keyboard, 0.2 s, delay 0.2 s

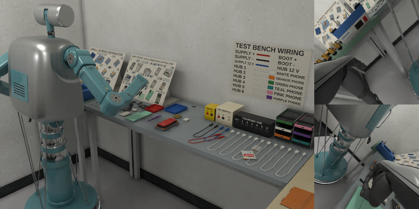R -189 691 1707, 0 100 1, -78 -1 62, 0, tips 18 38 106, 20 51 108, 7 44 64. L -793 823 1940, 0 100 0, -66 0 -75, 96, tips 15 12 123, 21 -106 124, 4 -106 125. Base. Camera 1543, 0 36 93, 100 1 0

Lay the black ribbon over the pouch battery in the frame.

R> a17 w27
